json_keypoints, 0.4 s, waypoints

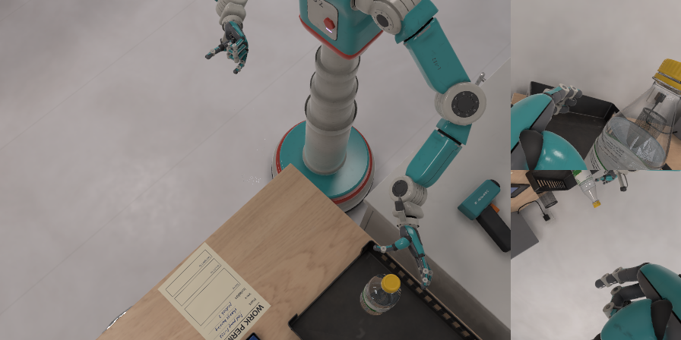R 326 -42 275, 97 22 14, -22 98 0, 40, tips 10 -3 82, 10 65 82, 4 29 49, -7 26 43, -15 26 39. L 359 475 142, 99 7 -13, 6 -100 -7, 63, tips 10 25 70, 14 -87 70, 2 -88 70, -8 -88 68, -21 -83 54. Camera 651 484 1155, -22 -32 -92, -73 68 -7
{"right": {"points": [210.1, -68.4, 258.3, 332.6, -71.6, 275.2, 319.3, -12.8, 275.0], "thumb": [10.3, -3.5, 81.9], "index": [9.6, 64.7, 82.2], "middle": [4.4, 28.8, 49.0], "ring": [-6.9, 26.3, 43.4], "little": [-14.6, 26.0, 38.9]}, "left": {"points": [239.9, 466.9, 158.1, 361.2, 433.9, 139.6, 356.0, 516.9, 145.3], "thumb": [10.2, 24.6, 69.7], "index": [14.3, -87.1, 70.1], "middle": [2.5, -88.2, 70.5], "ring": [-8.4, -87.9, 68.1], "little": [-21.0, -83.3, 53.9]}}

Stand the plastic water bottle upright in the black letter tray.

{"right": {"points": [210.0, -68.5, 258.3, 332.6, -71.8, 275.2, 319.3, -12.8, 275.1], "thumb": [10.8, -4.2, 81.5], "middle": [4.4, 28.8, 49.1], "ring": [-6.9, 26.3, 42.8], "little": [-14.2, 26.1, 38.2]}, "left": {"points": [210.5, 464.7, 198.4, 331.7, 431.5, 179.8, 326.7, 514.5, 185.6], "thumb": [10.1, 24.5, 69.7], "index": [14.3, -87.1, 70.2], "middle": [2.5, -88.9, 69.7], "ring": [-8.4, -88.3, 68.3], "little": [-21.2, -84.3, 53.4]}}
